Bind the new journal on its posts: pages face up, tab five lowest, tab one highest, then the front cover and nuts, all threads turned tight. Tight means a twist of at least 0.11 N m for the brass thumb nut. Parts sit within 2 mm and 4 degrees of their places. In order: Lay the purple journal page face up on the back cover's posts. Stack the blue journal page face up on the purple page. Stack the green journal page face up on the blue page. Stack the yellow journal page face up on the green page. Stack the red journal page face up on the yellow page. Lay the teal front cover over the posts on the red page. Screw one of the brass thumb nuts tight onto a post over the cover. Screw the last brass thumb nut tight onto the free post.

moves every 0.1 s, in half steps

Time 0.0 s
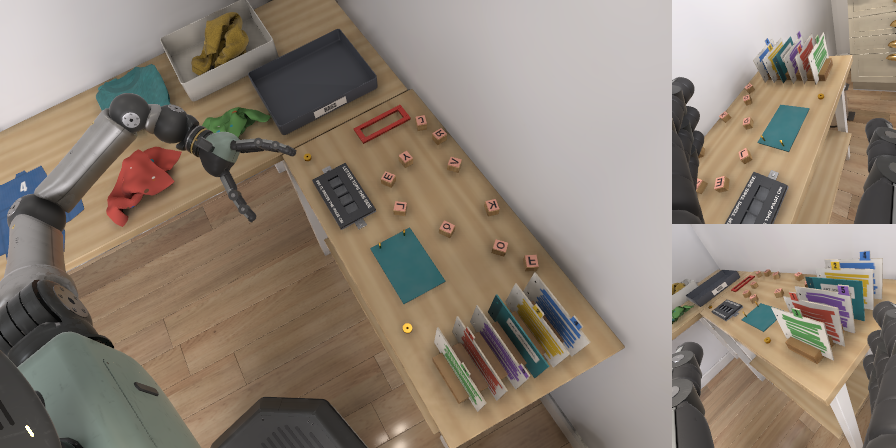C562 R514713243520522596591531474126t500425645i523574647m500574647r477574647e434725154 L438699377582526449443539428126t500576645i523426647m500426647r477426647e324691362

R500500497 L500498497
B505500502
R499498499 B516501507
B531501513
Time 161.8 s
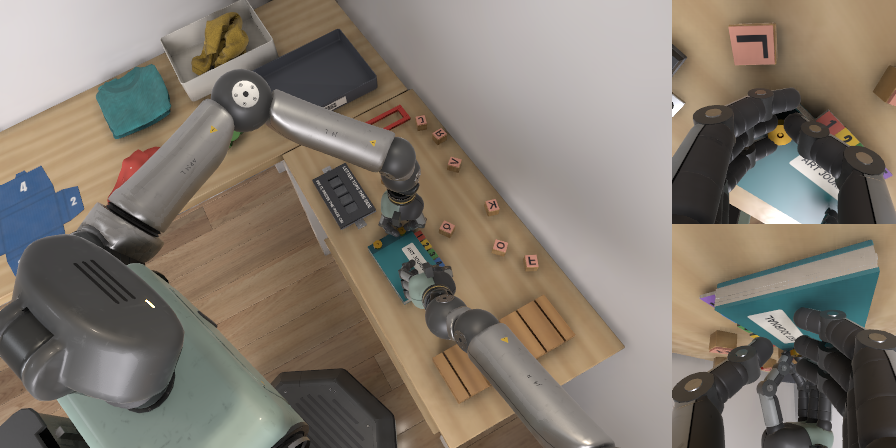C562 R509759347485574566402499479016t500482645i523517647m500516646r477516647e558672242 L504762378500600500591500458004t500509644i523502642m500487646r477489646e441648383

L502498493498592501500e504508499
L502498493500592500500e506504495
L502498493500592500500t500486492
L501498494500590500500
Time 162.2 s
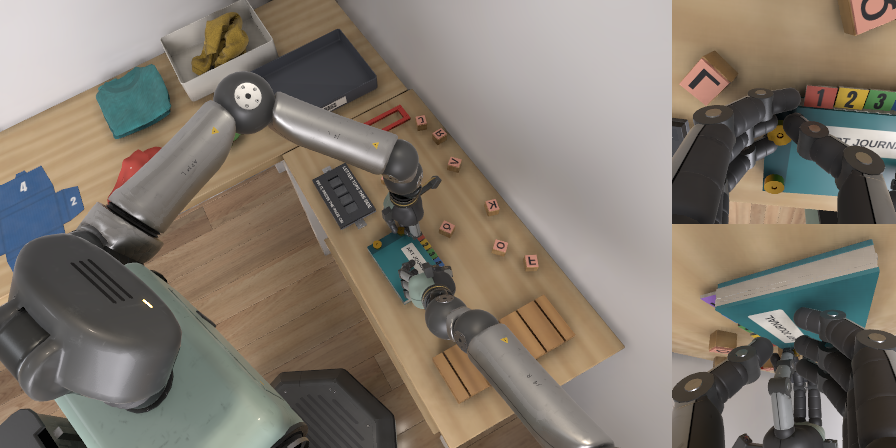C562 R509759347485574566402500479016t500482645i523517647m500516646r477516647e558672242 L504762377500600500551500414004t500509644i523502642m500487646r477488646e442648382

L499496496500586500500
Ri500506502 L499496498500576500500t500487494m500509496r500511495
L498498501498550501500t500494498m500504498r500505498
L498498501500522500500t500501500m500499500r500499500
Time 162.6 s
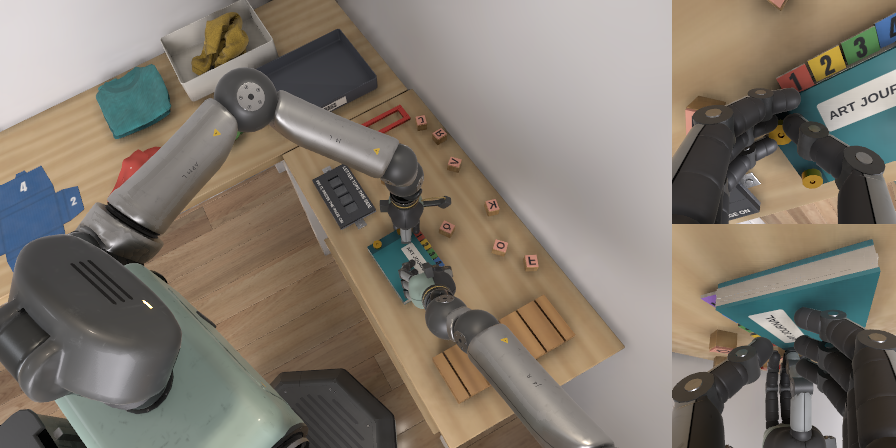C562 R509759347485574566402500479016t500482645i523517647m500516646r477516647e558672242 L505762375499600500492500400004t500509643i523502642m500487646r477489646e445644380

Ri500505502 L498498504t500501500i500499500
Lm500498500r500501499
Lt500501499i500498500m500498500r500500499
Lt500501499i500497500m500497500r500499499
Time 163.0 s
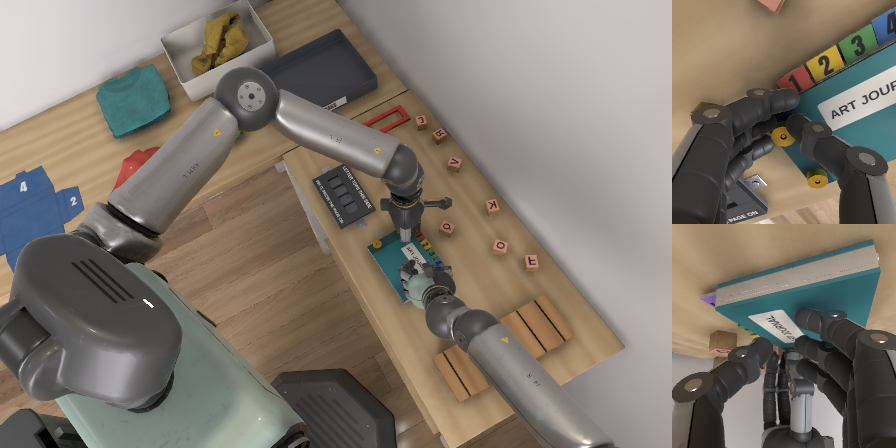C562 R509759347485574566402499479016t500482645i523517647m500516646r477516647e558672242 L505762376500600500488500401008t500511644i523501642m500486646r477486646e445644380

Lt500506500i500491502m500494501r500495500
Ri500504502 Lt500512501i500483504m500491501r500491501
Lt500514501i500483503m500493500
Lt500513501i500487502m500497500r500496500
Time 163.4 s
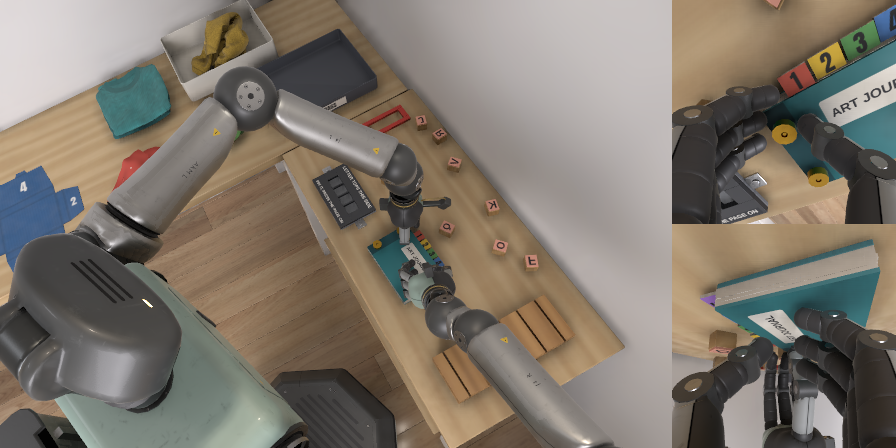C562 R509759347485574566402500479016t500482645i523517646m500516646r477516647e558672242 L504762376500600500489500401026t500522644i523485645m500478646r477478647e444644380

Lt500504501i500492502r500499500
Ri500504503 Lt500499500i500496501m500501500r500501500
Lt500497500
L499498498i500499500
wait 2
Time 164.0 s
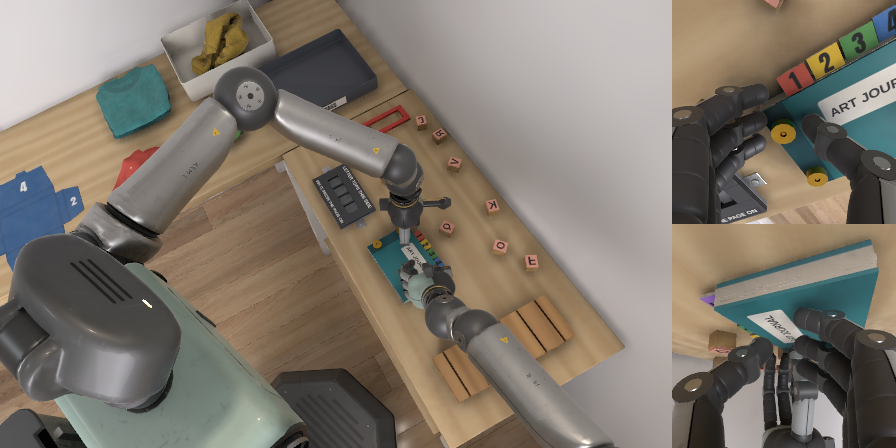C562 R509759347485574566402499479016t500482645i523516647m500516646r477516647e558672242 L505761376500600500489500401026t500523645i523480646m500479646r477479647e444644380

R499506496 L498498501t500501500i500498500m500499500r500499500
R499496496 L498496501t500502500i500497500m500498500r500498500
R497476490 L498494501
R491452479t500499500i500504501m500502500r500501500 L499490498
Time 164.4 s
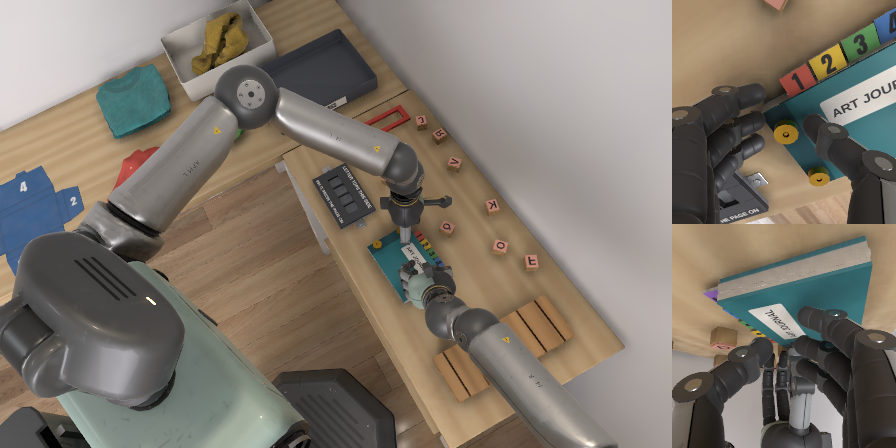C562 R509757346485574565402500478016t500482645i523519649m500516646r477516647e558671241 L505761376500600500489500401029t500524645i523477646m500477646r477478647e444643380

R486434466t500495500i500503498m500505500r500505500 L496480498t500501500m500499500r500499500
R482426451t500492500i500505498m500508500r500508500e507456457 L496472498
R478424443t500489500i500507498m500511500r500511500e504456451 L496468498
R479428445t500489500i500509499m500511500r500511500e498460453 L497470500500498500500t500502500i500498500m500498500r500498500
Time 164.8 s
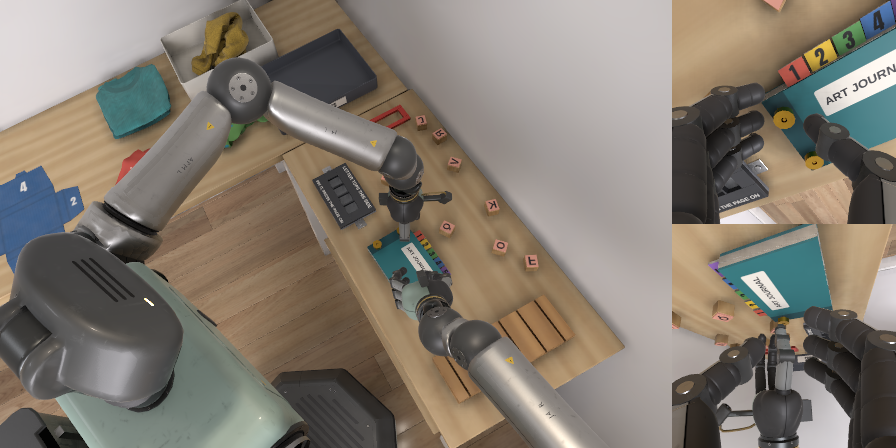C562 R505740335486574566402500479033t500474645i523525647m500525646r477525647e559662231 L505755376500600500489500401031t500525645i523477646m500477646r477477647e443639380

R485448458e501470463 L496476498500496500500t500505500i500495500m500495500r500495500
R490466475 L492478496500490500500t500509500i500492500m500492500r500492500
R494484489 L485474494500482500500t500508500i500492500m500492500r500492500
R496494498 L478464492499476498500t500506500
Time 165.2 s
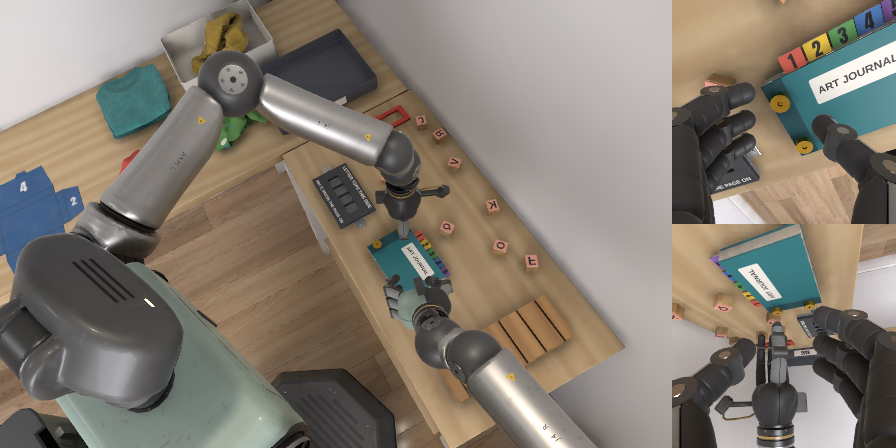C562 R504734330486574565402500479045t500468645i523530647m500531646r477531647e559657225 L503749375500600500499500400046t500532645i523469647m500469647r477469647e441636381

L476456489500472500500
L476454489500470500500
L474454487500470500500
L474454487500470500500
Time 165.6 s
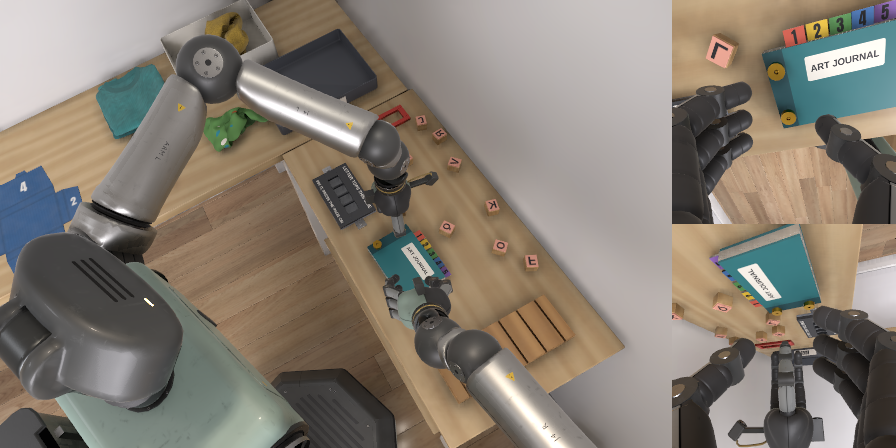C562 R504734330486574565402500478045t500468645i523531647m500531646r477531647e559657225 L498741373500600501519501402049t500534645i523467647m500467647r477467647e434630384

L476456489498470501500
L479460489498472501500
L484470492500480500500
L489480496500488500500
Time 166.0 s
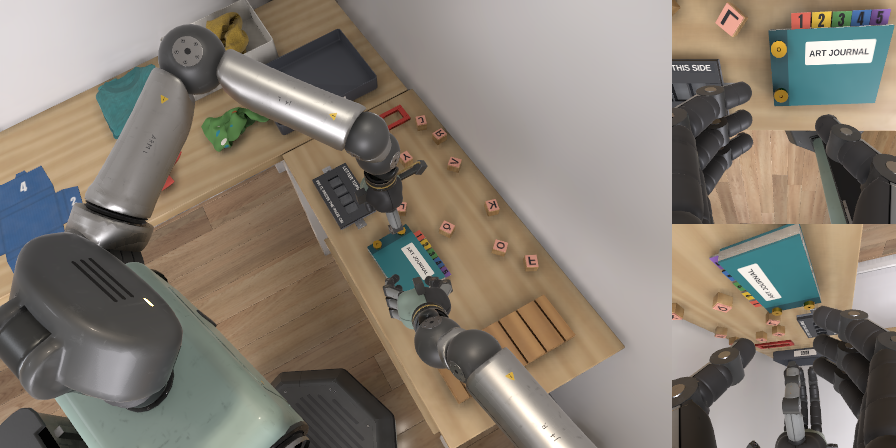C562 R504734330486574565402500478045t500468645i523531647m500531646r477531647e559657225 L494732370500600500538500407049t500534645i523467647m500467647r477467647e429626385

L493490498
hold
L497500500500500500500
hold
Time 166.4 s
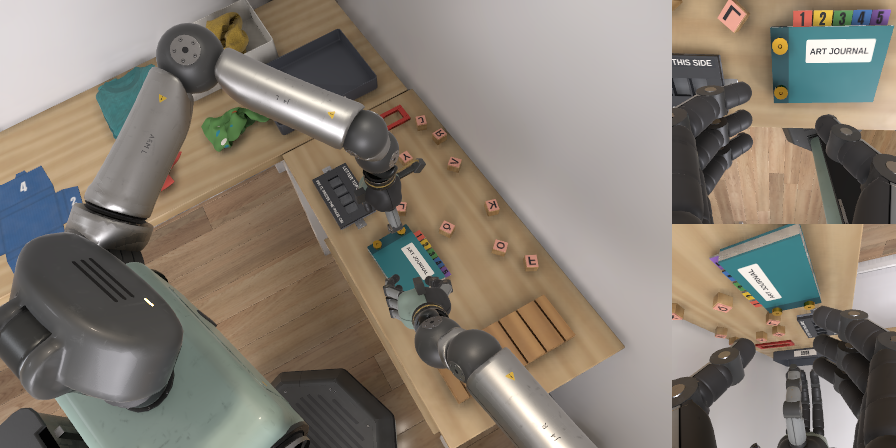C562 R504734330486574565402500478045t500468645i523531647m500531646r477531647e559657225 L494731370500600500540500409049t500534645i523467647m500467647r477467647e428626386

hold
hold
hold
hold
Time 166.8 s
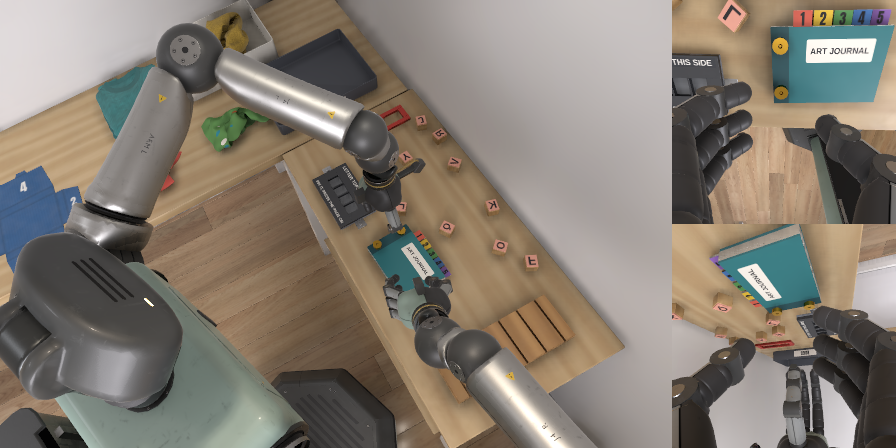C562 R504734330486574565402500478045t500468645i523531647m500531646r477531647e559657225 L494731370500600500540500409049t500534645i523467647m500467647r477467647e428626386

done
